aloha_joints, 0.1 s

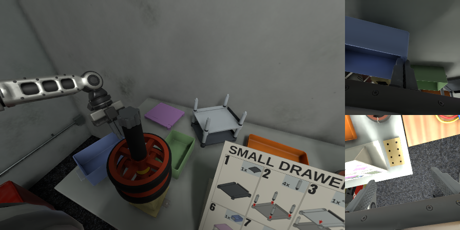R joints 26 114 -13 99 113 -100 3, 300 -501 319, 0 0 -100, 0 -100 0, 110. L joints 76 81 -89 99 115 -79 -96, 356 352 95, -14 -45 -88, 95 -31 0, 2. Torso joints 363. Base. Head 24 40. Camera 118 35 486, 70 31 -64, 41 -91 0
[1.329, 1.419, -1.553, 1.726, 1.999, -1.383, -1.677, 0.02, 0.456, 1.982, -0.235, 1.727, 1.980, -1.749, 0.052, 1.00, 0.363, 0.000, 0.000, 0.000, 0.418, 0.698]

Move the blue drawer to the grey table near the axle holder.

[1.364, 1.348, -1.615, 1.742, 1.975, -1.419, -1.789, 0.00, 0.456, 1.982, -0.233, 1.727, 1.980, -1.750, 0.052, 1.00, 0.363, 0.000, 0.000, 0.000, 0.419, 0.698]
